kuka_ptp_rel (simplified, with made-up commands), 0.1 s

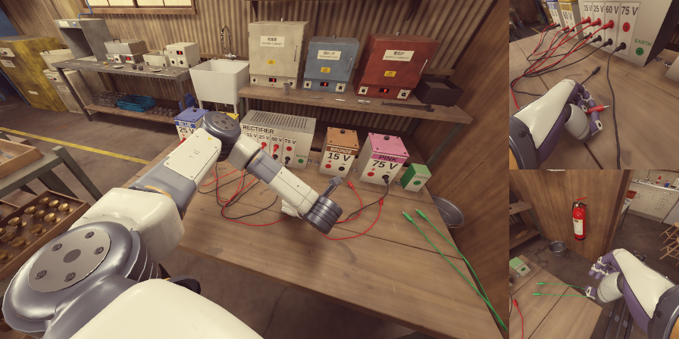R joints 113 66 -88 126 -115 95 -58, 525 -289 302, 42 28 -86, 55 -84 0, 22, tips 15 29 124, 21 65 126, 4 65 125, -12 66 122, -28 68 109. L joints 87 30 -115 109 -134 101 4, 548 191 1, 51 -3 -86, -6 -100 0, 1, tips 18 -34 106, 19 -56 108, 6 -44 67, -10 -40 59, -21 -40 54. Torso joints 664. Base. Head 39 41. Camera 116 53 544, 59 47 -66, 62 -78 0

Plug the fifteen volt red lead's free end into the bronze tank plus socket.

R: GRIP(21.4)
L: GRIP(0.0)
